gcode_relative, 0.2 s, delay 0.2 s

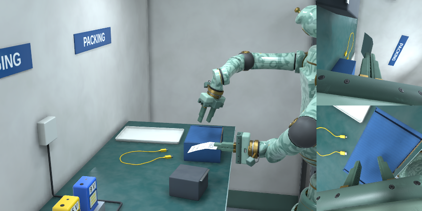R 553 6 157, 33 -7 -94, -68 -71 -18, 40. L 477 259 132, 100 -9 -1, 1 -2 100, 0. Base. Camera 379 1656 670, 22 -94 -26, -97 -22 -2

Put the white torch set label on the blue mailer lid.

T1 G91 G1 X8.1 Y-0.9 Z3.3 A-3.7 B-3.0 C11.7 S40.3
T2 G91 G1 X5.2 Y-50.0 Z0.2 A-0.3 B0.2 C0.9 S3.8
